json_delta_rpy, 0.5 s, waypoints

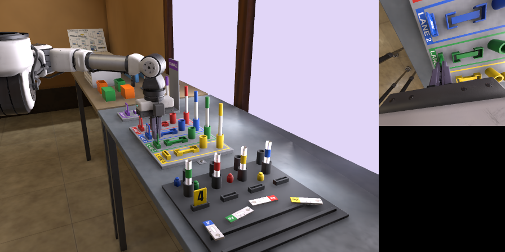R 643 61 856, 0 0 -100, 97 -24 0, 3. Base. Camera 147 -703 1239, 60 72 -36, 77 -64 -1

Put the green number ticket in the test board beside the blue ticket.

{"arm": {"position": {"x": -0.2, "y": 0.0, "z": -1.4}, "grip": 0.13}}
